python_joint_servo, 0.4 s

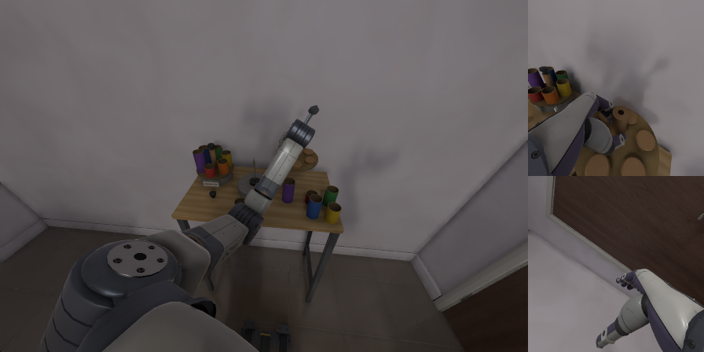R joints 28 36 -13 143 -7 -76 131, 536 -244 412, 88 47 11, 46 -88 5, 96, tips 15 -12 123, 21 106 124, 4 106 125, -13 107 122, -28 104 102. L joints 49 16 -5 85 -17 -90 90, 730 397 233, 68 -6 -73, -9 -100 0, 19, tips 15 -29 124, 24 -63 125, 7 -64 125, -10 -42 56, -22 -41 51. Torso joints 703. Head 41 37. Camera 116 57 589, 61 52 -60, 65 -76 0
right.servo_j([0.484, 0.633, -0.218, 2.493, -0.123, -1.318, 2.279])
right.gripper.move(0.096)
right.move_thumb(0.015, -0.012, 0.123)
right.move_index(0.021, 0.106, 0.124)
right.move_middle(0.004, 0.106, 0.125)
right.move_ring(-0.013, 0.107, 0.122)
right.move_little(-0.028, 0.104, 0.102)
left.servo_j([0.853, 0.286, -0.089, 1.484, -0.291, -1.563, 1.573])
left.gripper.move(0.019)
left.move_thumb(0.015, -0.029, 0.124)
left.move_index(0.024, -0.063, 0.125)
left.move_middle(0.007, -0.064, 0.125)
left.move_ring(-0.010, -0.042, 0.056)
left.move_little(-0.022, -0.041, 0.051)
torso.move(0.703)
head.move(0.708, 0.645)

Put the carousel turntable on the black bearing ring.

right.servo_j([0.485, 0.632, -0.220, 2.493, -0.125, -1.320, 2.279])
left.servo_j([0.775, 0.378, 0.020, 1.765, -0.270, -1.780, 1.483])
left.gripper.move(0.004)
left.move_thumb(0.018, -0.057, 0.114)
left.move_index(0.022, -0.050, 0.120)
left.move_middle(0.006, -0.049, 0.119)
left.move_ring(-0.011, -0.042, 0.056)
left.move_little(-0.021, -0.041, 0.052)
